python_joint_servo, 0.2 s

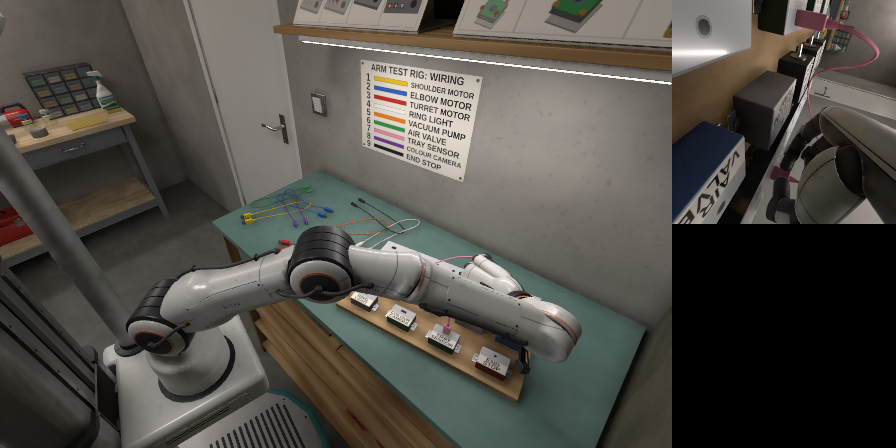R joints 37 59 59 33 106 131, 780 -216 69, 84 34 -42, -40 92 -5, 1, tips 27 51 154, 27 82 157, 9 64 89, -15 61 80, -31 60 73. Torso joints 504. Base. Camera 156 -547 731, 38 70 -60, 85 -52 -7
arm.servo_j([0.640, 1.027, 1.024, 0.576, 1.856, 2.285])
arm.gripper.move(0.001)
arm.move_thumb(0.027, 0.051, 0.154)
arm.move_index(0.027, 0.082, 0.157)
arm.move_middle(0.009, 0.064, 0.089)
arm.move_ring(-0.015, 0.061, 0.080)
arm.move_little(-0.031, 0.060, 0.073)
torso.move(0.504)
base.move(0.000, 0.000, 0.000)

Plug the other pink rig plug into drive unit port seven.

arm.servo_j([0.639, 1.025, 1.028, 0.575, 1.855, 2.286])
arm.gripper.move(0.000)
arm.move_thumb(0.029, 0.059, 0.151)
arm.move_index(0.028, 0.076, 0.154)
arm.move_ring(-0.014, 0.060, 0.079)
